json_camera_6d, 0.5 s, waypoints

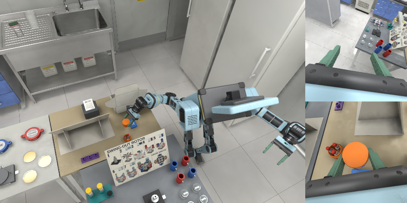R -207 167 1643, -59 77 25, -63 -63 46, 59. L 691 323 1202, -70 72 1, -63 -62 47, 81. Base. Camera 1483, 5 -62 -78
{"right": {"position": [-0.207, 0.167, 1.643], "rotation": [-0.512, -0.112, -0.852, -0.627, -0.630, 0.459], "gripper": 0.059}, "left": {"position": [0.691, 0.323, 1.202], "rotation": [-0.344, -0.316, -0.884, -0.629, -0.622, 0.467], "gripper": 0.081}, "base": [0.000, 0.000, 0.000]}

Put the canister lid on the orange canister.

{"right": {"position": [-0.178, 0.179, 1.622], "rotation": [-0.436, -0.047, -0.899, -0.744, -0.544, 0.389], "gripper": 0.046}, "left": {"position": [0.690, 0.323, 1.202], "rotation": [-0.344, -0.317, -0.884, -0.629, -0.621, 0.467], "gripper": 0.081}, "base": [0.000, 0.000, 0.000]}
